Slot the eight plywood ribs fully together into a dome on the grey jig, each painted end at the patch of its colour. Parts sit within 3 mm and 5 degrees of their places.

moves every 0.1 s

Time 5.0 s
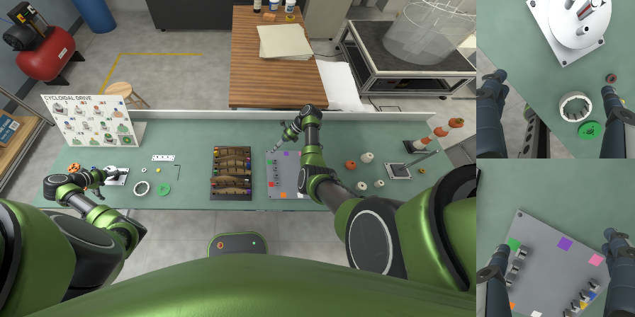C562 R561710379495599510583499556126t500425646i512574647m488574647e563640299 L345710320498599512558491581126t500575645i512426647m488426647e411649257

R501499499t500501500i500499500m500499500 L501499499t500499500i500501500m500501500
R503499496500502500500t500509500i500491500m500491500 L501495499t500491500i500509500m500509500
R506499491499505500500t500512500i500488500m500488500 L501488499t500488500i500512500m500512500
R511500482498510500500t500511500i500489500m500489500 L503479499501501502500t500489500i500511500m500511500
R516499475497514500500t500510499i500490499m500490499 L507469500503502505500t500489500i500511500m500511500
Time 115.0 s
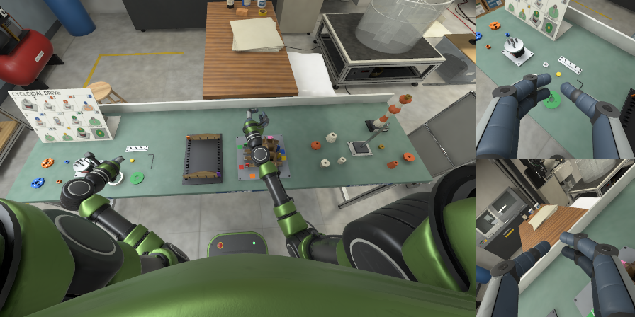C562 R522658388531524592575554461014t500484645i512514646m488515647e552657249 L366668330452564560578500562012t500515645i512486646m488486646e446656238

R504520473491535525500
R502535462484534521500
R498544454479532518500
R494549446475529514500
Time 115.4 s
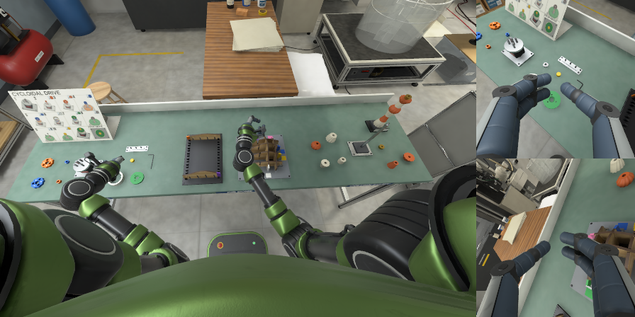C562 R523666379551543575546560435014t500484645i512514646m488515647e550656252 L366668330452564560578500562012t500515645i512486646m488486646e446656238

R490550440473526511500
R487547435471523507500
R485543431470520505500
R484538428469518502500
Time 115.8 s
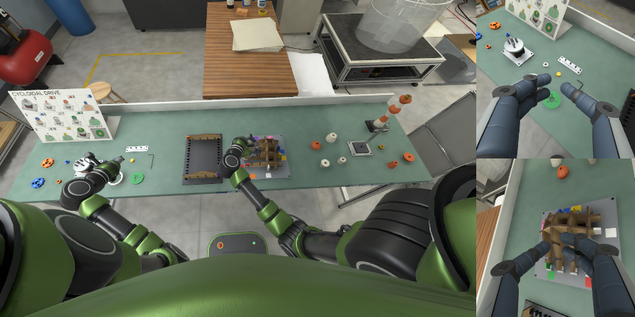C562 R520682359561565545521541411014t500484645i512514646m488515647e547656254 L366668330452564560578500562012t500515645i512486646m488486646e446656238

R484533426468516501500
R484526429470513499500
R486520435472511499500
R489513446477508498500
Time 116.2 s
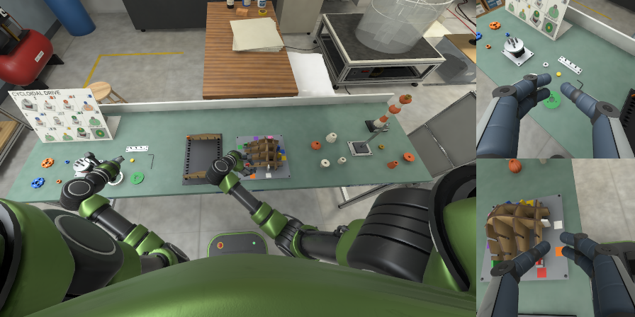C562 R515691337566574513507511401014t500484645i512514646m488515647e544656255 L366668330452564560578500562012t500515645i512486646m488486646e446657238

R493508459483506498500
R496504474489504499500
hold
R500500494
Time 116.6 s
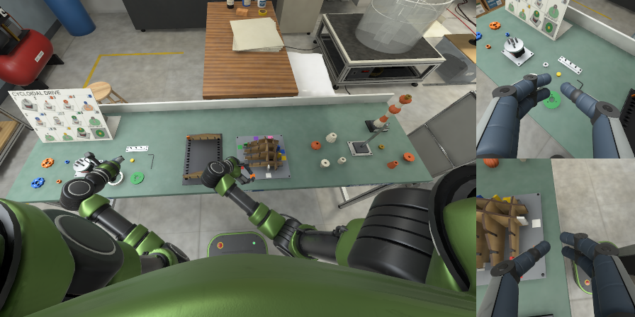C562 R513693326567574498502495400014t500484645i512514646m488515647e543656255 L366668330452564560578500562012t500515645i512486646m488486646e446657238

hold
hold
hold
B500502500
B502508500
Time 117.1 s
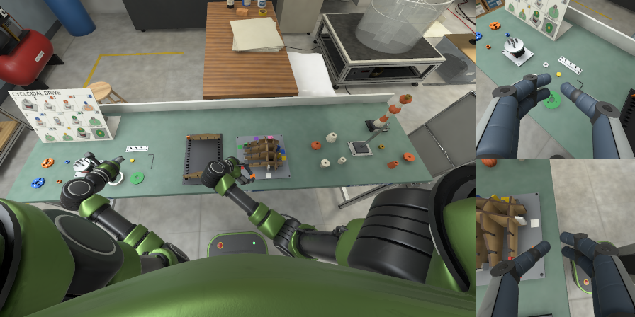C562 R513693326567574497501495400014t500484645i512514646m488515647e543656255 L366668330452564560578500562012t500515645i512486646m488486646e446656238

B504518500
B506528500
B508537500
B510545500
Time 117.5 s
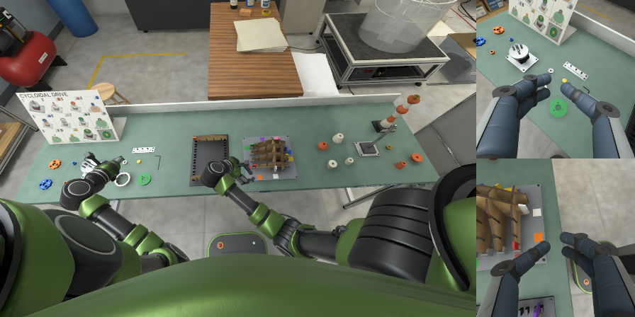C562 R512693326567575497501495400014t500484645i512514646m488515647e543656255 L365667330452564560578500562012t500515645i512486646m488486646e447657238

B512552500
B513556500
B513559500
B513560499
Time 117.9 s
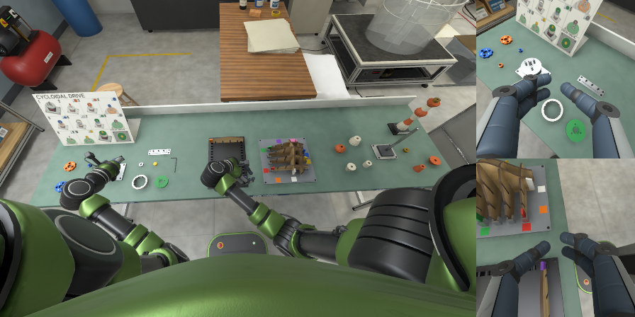C562 R513693326567574497501495400014t500484645i512514646m488515647e546656255 L366668330452564560578500562012t500515645i512486646m488486646e450656237

B513560499
B513558500
B512554500
B511549500
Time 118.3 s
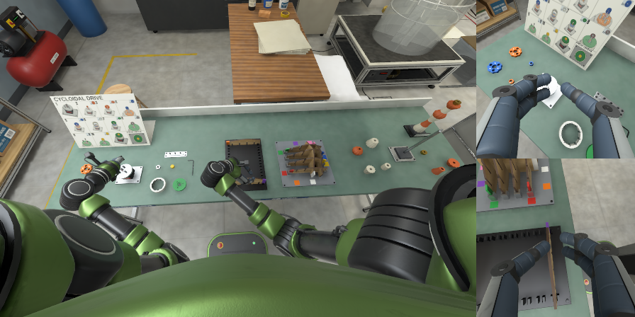C562 R513693326567574497501495400014t500484645i512514646m488515647e544656255 L366668330453565560578500562012t500515645i512486646m488486646e447657238

B509542500
B507534500
B505524500
B504515500
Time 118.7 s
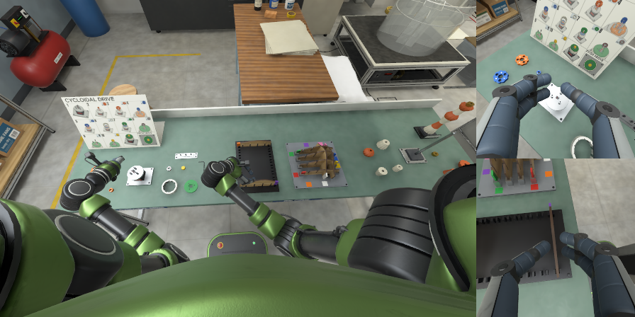C562 R514693326567574497501495400014t500484645i512514646m488515647e546656255 L367668330453565560578500562012t500515645i512486646m488486646e449656237

hold
hold
hold
hold
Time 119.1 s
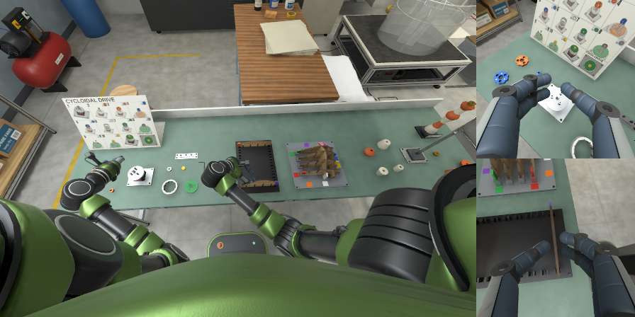C562 R513693326567574497501495400014t500484645i512514646m488515647e542656255 L366667330452564560578500562012t500515645i512486646m488486646e446656237

hold
hold
hold
hold
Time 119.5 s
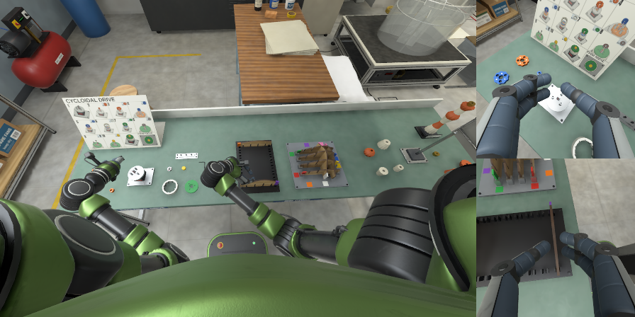C562 R513693326567574497501495400014t500484645i512514646m488515647e543656255 L366668330453565560578500562012t500515645i512486646m488486646e447656238

hold
hold
R502507499
R502515499
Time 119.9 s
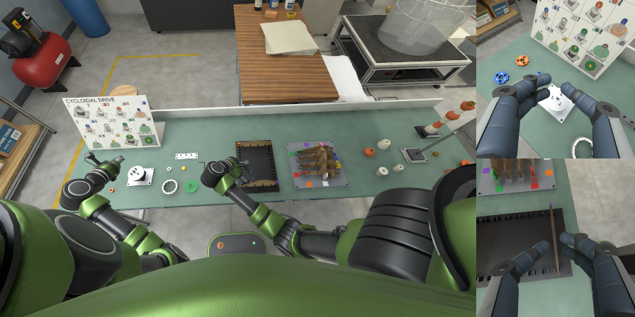C562 R513694326567574497501495400014t500484645i512514646m488515647e543656255 L366668330452564560578500562012t500515645i512486646m488486646e446657238

R503527499
R504536499
R504540499
R504539499
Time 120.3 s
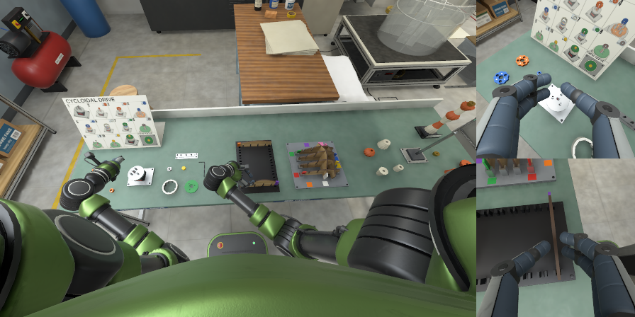C562 R514705326567574497501495400014t500484645i512514646m488515647e543656255 L366668330452564560578500562012t500515645i512486646m488486646e446656238

R503534499
R502528499t500503500i500496500m500495499
R501521499t500504500i500495500m500494499
R501516499
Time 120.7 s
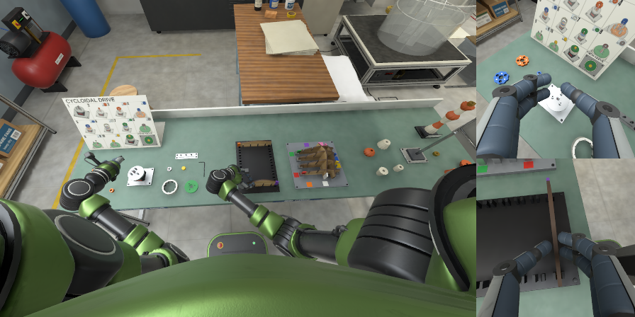C562 R514713326567574497501495400009t500486645i512512647m488512646e542656256 L366668330452564560578500562012t500515645i512486646m488486646e446657238

R501510499t500504500i500495500m500495500
Rt500504500i500495500m500496500
Rt500499500i500495500m500496500
Rt500504498i500497498m500497498
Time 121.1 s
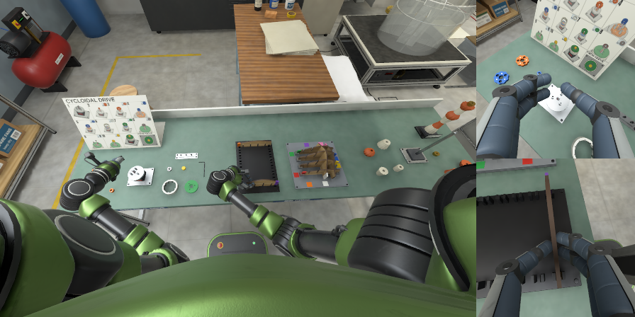C562 R514715326567574497501495400003t500488646i512508647m488509647e542655256 L366668330452564560578500562012t500515645i512486646m488486646e446656238

Rt500513494i500490495m500491496
Rt500522488i500485492m500485492
Rt500523488i500483492m500484492
Ri500483491m500483491
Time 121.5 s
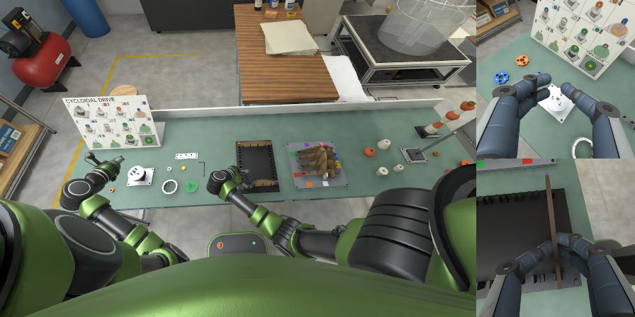C562 R514716326567574497501495400000t500490644i512508646m488508646e542655256 L366668330452564560578500562012t500515645i512486646m488486646e446656238

Rt500521489m500483492
R501494499
R501488500
R500480500
R499473503502500501500
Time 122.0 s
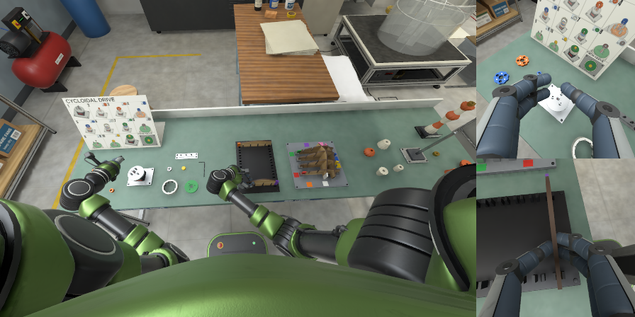C562 R514713326567574497501495400000t500490644i512507646m488508646e543656256 L366668330452564560578500562012t500515645i512486646m488486646e446656238

R499470514506499504500
R501471528511498506500
R507473546515496507500
R514475559519494507500
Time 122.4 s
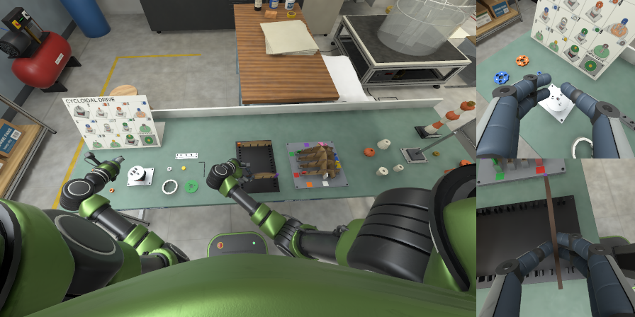C562 R514705331564577503503502400000t500491644i512507646m488508646e544656256 L366668330452564560578500562012t500515645i512486646m488486646e446657238

R522475569521492505500
R528474573523490503500
R533471574523489501500 L501499499
R536468572524488499500
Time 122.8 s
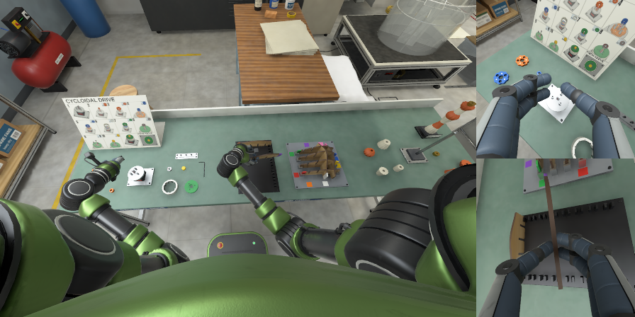C562 R520698353558578524510523403000t500491644i512507646m488508646e545656257 L366668330452564560578500562012t500515645i512486646m488486646e446656238

R539464569524487497500
R542461565523486495500
R545458561523485493500
R547455557522483490500
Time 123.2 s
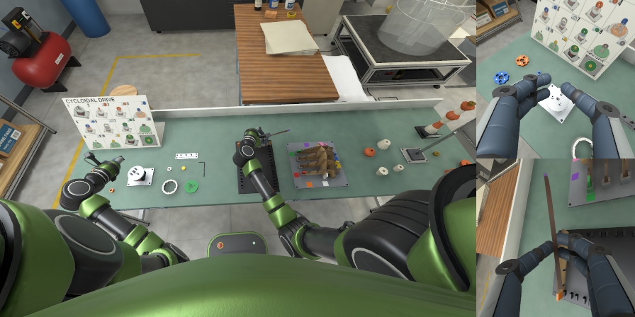C562 R533685378555565552525547415000t500491644i512507646m488508646e548656257 L366668330452564560578500562012t500515645i512486646m488486646e446656238

R549453552521482488500
R552452546520481485500
R554453540518479482500
R557454532516477478500
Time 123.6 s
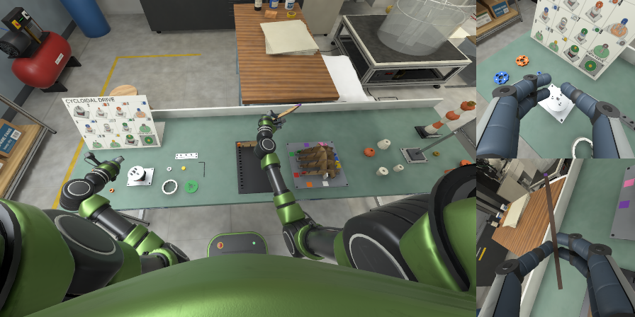C562 R546672392551547572544558431000t500491644i512507646m488508646e550656257 L366668330452564560578500562012t500515645i512486646m488486646e446656238

R558462522511475475500
R559471510507473473500
R558485497500473471500
R557498485495473471500
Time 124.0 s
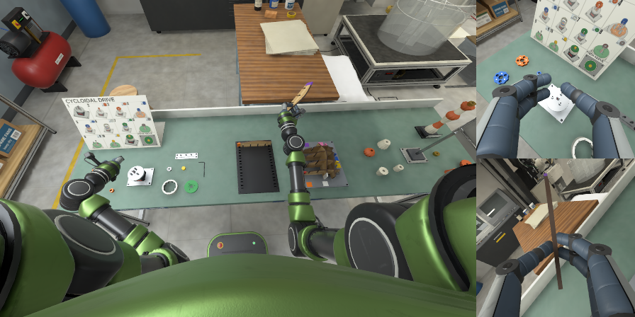C562 R565660400537525590577547456000t500491644i512507646m488508646e554656256 L366668330452564560578500562012t500515645i512486646m488486646e446656238

R555513473489474473500
R553526463484476475500
R550534453481479479500
R547539447478481482500
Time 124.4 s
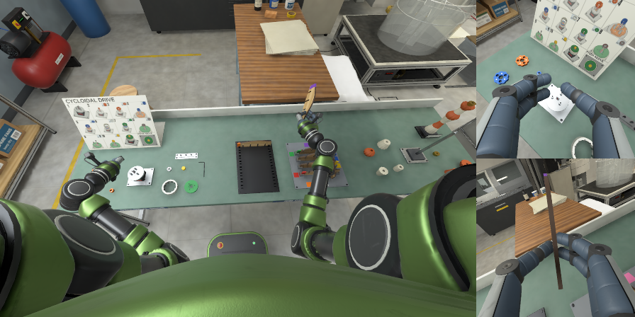C562 R582665391520529594595518475000t500491644i512507646m488508646e556656254 L366668330452564560578500562012t500515645i512486646m488486646e446656238

R544541441477484486500
R541541437476485489500
R537539434475487492500
R533537432475489494500t500520490i500482491
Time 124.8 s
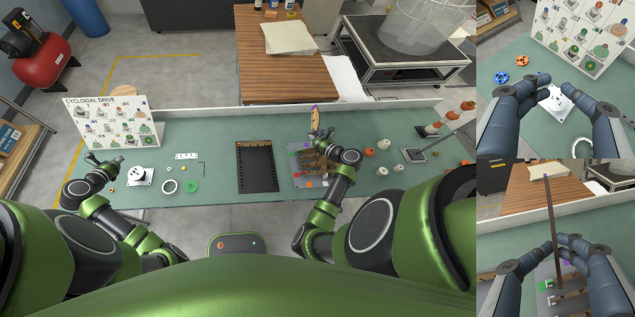C562 R595678373510549587599500489000t500491644i512507646m488508646e557656252 L366668330452564560578500562012t500515645i512486646m488486646e446656238

R528532435477491496500
R523527441479493498500
R517520452484495500500
R511514464488496500500
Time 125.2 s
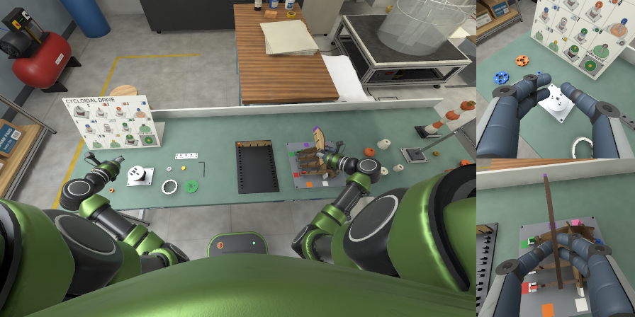C562 R603688354505567574600495498000t500490644i512507646m488508646e557656251 L366668330452564560578500562012t500515645i512486646m488486646e446657238

R506508478
R502503488496499500500
hold
R500499498499500500500
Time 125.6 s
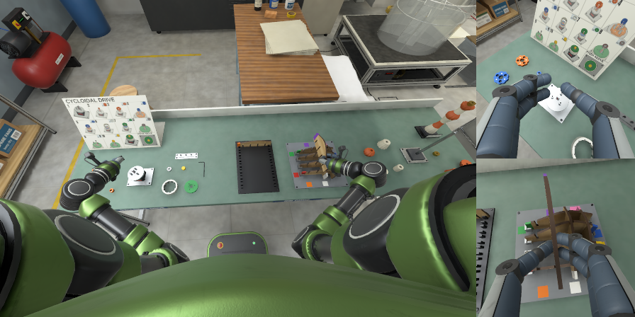C562 R604690348503571570600495500000t500490644i512507646m488508646e557656251 L366668330452564560578500562012t500515645i512486646m488486646e446657238

hold
hold
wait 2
R499499499
R498499499
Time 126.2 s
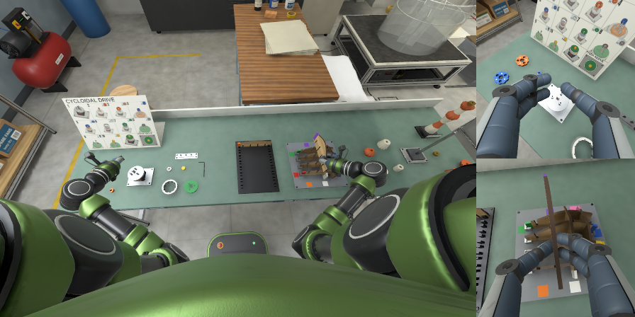C562 R604690348503572570600495501000t500490644i512507646m488508646e557656251 L366668330452564560578500562012t500515645i512486646m488486646e446656238

hold
hold
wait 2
R499502499499500500500
R499504498498501499500
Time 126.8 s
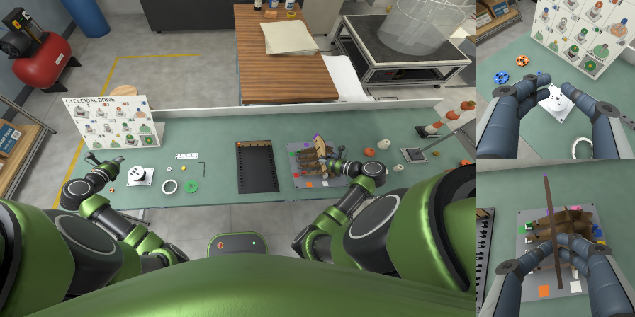C562 R604690348503572569600495501000t500490644i512507646m488508646e557656251 L366668330452564560578500562012t500515645i512486646m488486646e446657238

R499506498498502498500
R499507498498502498500
R499510498
R499513499
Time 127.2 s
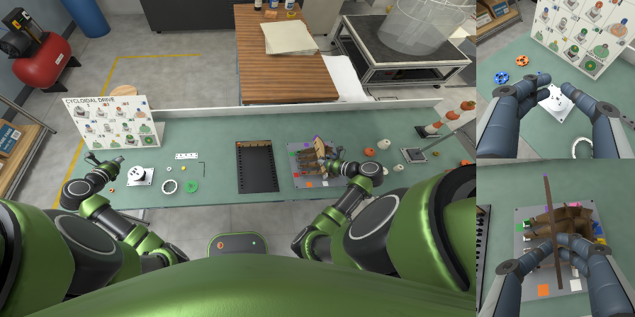C562 R604692348505573568600493499000t500490644i512507646m488508646e556656250 L366668330452564560578500562012t500515645i512486646m488486646e446656238

R500518499
R500521499
R500524499t500519490i500481490m500482491
R500524498
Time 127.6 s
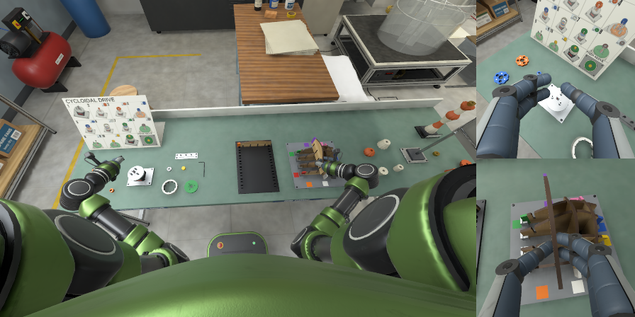C562 R604699348506574568600493499000t500490644i512507646m488508646e556656250 L366668330452564560578500562012t500515645i512486646m488486646e446657238

R500518498
hold
hold
hold
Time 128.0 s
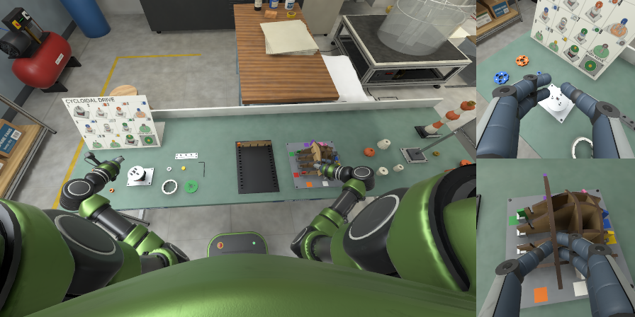C562 R604704348506573568600493499000t500490644i512507646m488507646e556656250 L366668330452564560578500562012t500515645i512486646m488486646e446657238

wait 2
R500500500
R501501500
R501503500
R501504500
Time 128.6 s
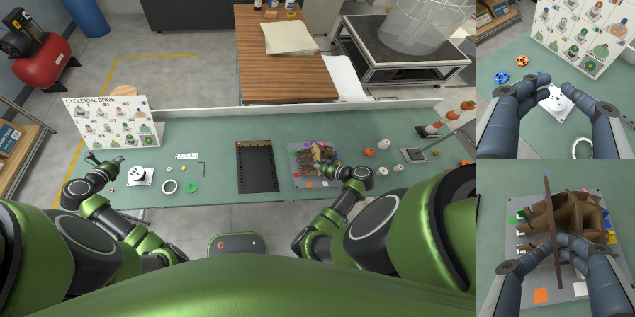C562 R604704348506574568600493499000t500490644i512507646m488507646e556656250 L366668330452564560578500562012t500515645i512486646m488486646e446657238

hold
R501502499
R501501499
R501502499
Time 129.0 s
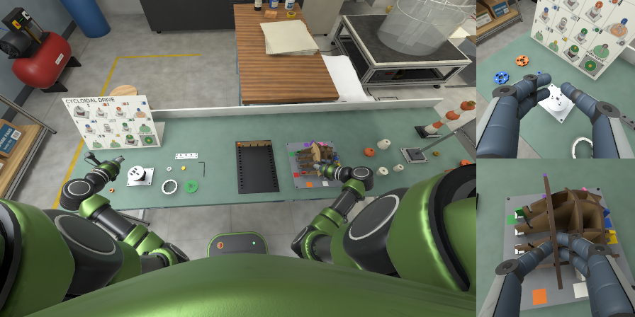C562 R604705348506573568600493499000t500490644i512507646m488507646e557656250 L366668330452564560578500562012t500515645i512486646m488486646e446657238

R500502499
R500503499
R500504499
R500505499
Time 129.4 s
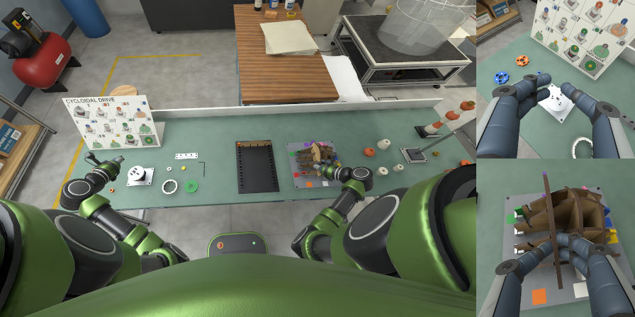C562 R604706348506573568600493499000t500490644i512507646m488507646e557656251 L366668330452564560578500562012t500515645i512486646m488486646e446657238

R500505500
hold
hold
R500502501
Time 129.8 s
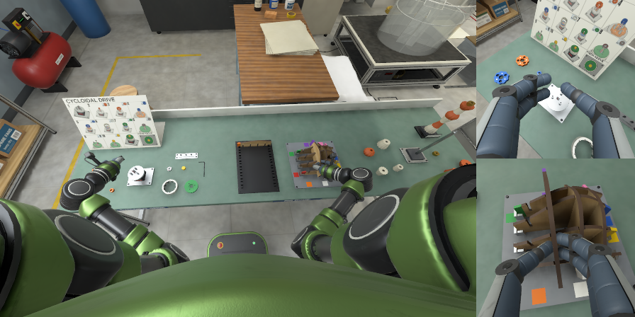C562 R604707348506573568600493499000t500490644i512507646m488507646e557656251 L366668330452564560578500562012t500515645i512486646m488486646e446657238

hold
hold
R500497501
R500492501
R500487501
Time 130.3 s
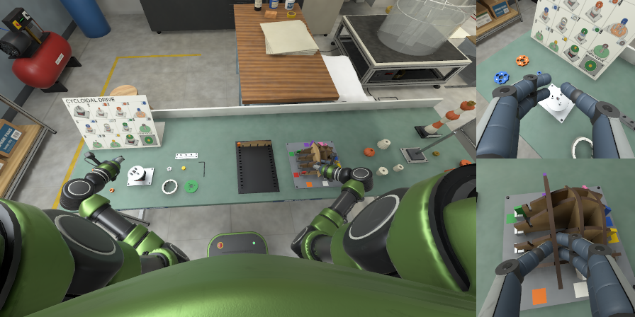C562 R604706348506573568600493499000t500490644i512507646m488507646e556656251 L366668330452564560578500562012t500515645i512486646m488486646e446657238

R500484499
R499487498
hold
hold
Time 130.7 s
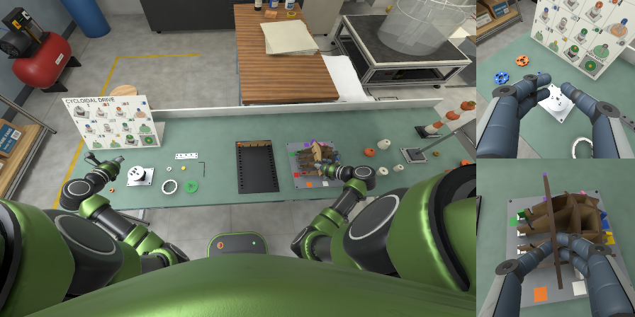C562 R604702348506574568600493499000t500490644i512507646m488507646e556656250 L366668330452564560578500562012t500515645i512486646m488486646e446656238

hold
hold
R500499500
R500500500499501500500
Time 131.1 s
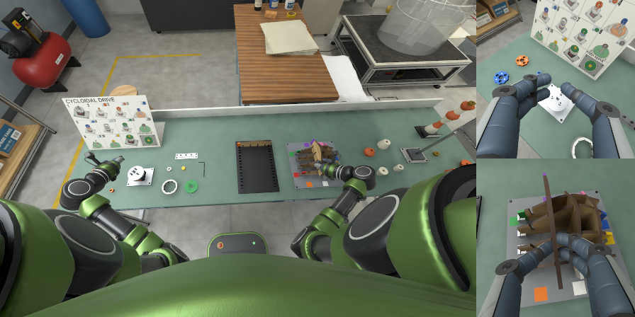C562 R604702348506574567600493499000t500490644i512507646m488507646e556656250 L366668330452564560578500562012t500515645i512486646m488486646e446656238

R500502500
R500504499
hold
R500502499
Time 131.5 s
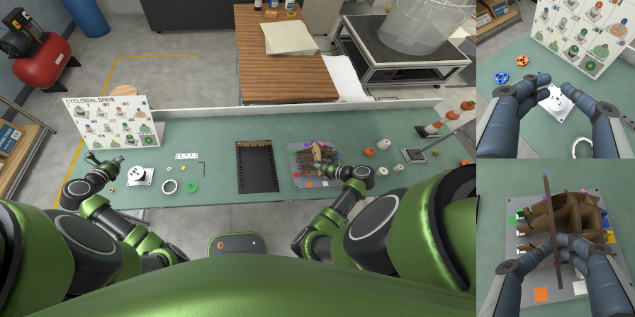C562 R604703348506574567600493498000t500490644i512507646m488507646e556656250 L366668330452564560578500562012t500515645i512486646m488486646e446657238

hold
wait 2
R500500499
R500501499
R500503499t500518491m500482490
